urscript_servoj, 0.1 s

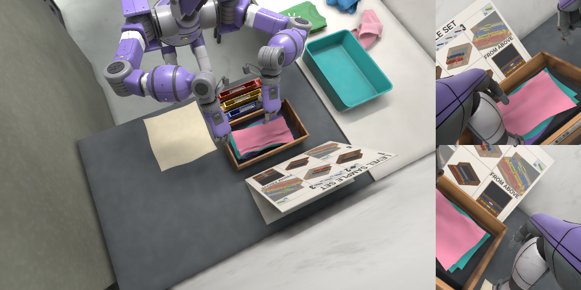R joints 144 24 -85 88 72 -80 54, 636 -18 130, 3 -3 -100, 98 20 2, 38, tips 15 11 124, 15 83 126, 7 44 74, -10 41 66. L joints 134 48 -70 104 71 -88 53, 600 164 128, 0 -6 -100, -100 3 0, 38, tips 15 -11 125, 15 -83 126, 6 -44 74, -10 -40 66. Torso joints 214. Base. Camera 918 -153 933, -29 13 -95, 31 95 4
servoj([2.5195, 0.4208, -1.4917, 1.5428, 1.2537, -1.3937, 0.9406]) # right
rq_move(155) # right
set_thumb([0.015, 0.011, 0.124]) # right
set_index([0.015, 0.083, 0.126]) # right
set_middle([0.007, 0.044, 0.074]) # right
set_ring([-0.010, 0.041, 0.066]) # right
servoj([2.3352, 0.8342, -1.2227, 1.8212, 1.2313, -1.5313, 0.9323]) # left
rq_move(155) # left
set_thumb([0.015, -0.011, 0.125]) # left
set_index([0.015, -0.083, 0.126]) # left
set_middle([0.006, -0.044, 0.074]) # left
set_ring([-0.010, -0.040, 0.066]) # left
set_torso([0.214])
set_base([0.000, 0.000, 0.0000])

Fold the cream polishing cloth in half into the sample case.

servoj([2.5477, 0.5923, -1.4993, 1.6801, 1.3154, -1.3864, 0.9034]) # right
rq_move(154) # right
set_thumb([0.015, 0.010, 0.124]) # right
set_middle([0.006, 0.044, 0.073]) # right
set_ring([-0.010, 0.040, 0.066]) # right
servoj([2.3926, 0.7376, -1.2717, 1.8739, 1.2286, -1.5783, 1.0789]) # left
rq_move(154) # left
set_thumb([0.015, -0.010, 0.125]) # left
set_index([0.015, -0.084, 0.126]) # left
set_torso([0.210])
